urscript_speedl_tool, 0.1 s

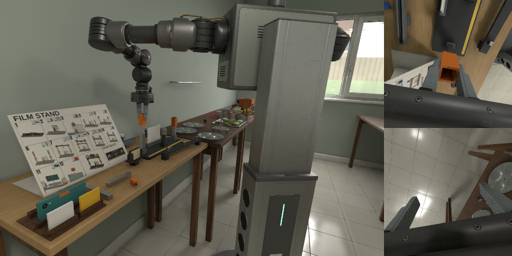R 474 47 1369, 0 100 0, -99 0 -13, 110. L -245 207 1081, 0 100 0, 89 0 -46, 28. Camera 417, 1 23 97, 100 -4 0

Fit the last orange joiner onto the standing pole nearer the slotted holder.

speedl(in_tool([0.000, 0.000, 0.000, 0.00, 0.00, 0.00]), a=5) # right
rq_move(0) # right
speedl(in_tool([-0.027, 0.018, 0.045, 0.00, 0.00, 0.00]), a=5) # left
rq_move(253) # left
